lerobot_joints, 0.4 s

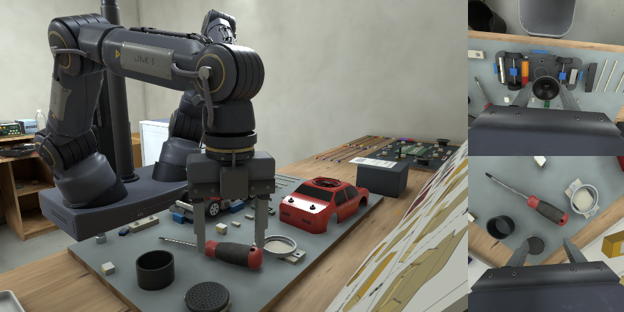R joints -7 51 -7 51 -15 80 47, 627 -209 87, 0 0 -100, 66 76 0, 71. L joints -32 30 2 96 -19 67 43, 414 20 116, 0 0 -100, 1 100 0, 55. Torso joints 405. Base. Camera 881 -495 298, -64 74 -23, 76 65 -1
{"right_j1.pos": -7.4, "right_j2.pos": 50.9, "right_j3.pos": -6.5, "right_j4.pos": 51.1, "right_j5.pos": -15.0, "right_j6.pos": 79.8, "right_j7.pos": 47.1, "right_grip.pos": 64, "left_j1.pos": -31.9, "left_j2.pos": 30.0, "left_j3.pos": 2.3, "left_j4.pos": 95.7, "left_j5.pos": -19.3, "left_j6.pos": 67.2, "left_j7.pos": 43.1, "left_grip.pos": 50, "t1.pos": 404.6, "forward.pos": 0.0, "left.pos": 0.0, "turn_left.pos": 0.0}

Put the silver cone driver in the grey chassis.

{"right_j1.pos": -7.4, "right_j2.pos": 50.9, "right_j3.pos": -6.5, "right_j4.pos": 51.1, "right_j5.pos": -15.0, "right_j6.pos": 79.8, "right_j7.pos": 47.1, "right_grip.pos": 64, "left_j1.pos": -32.7, "left_j2.pos": 33.5, "left_j3.pos": 2.1, "left_j4.pos": 99.0, "left_j5.pos": -20.0, "left_j6.pos": 60.8, "left_j7.pos": 46.0, "left_grip.pos": 41, "t1.pos": 404.7, "forward.pos": 0.0, "left.pos": 0.1, "turn_left.pos": 0.0}
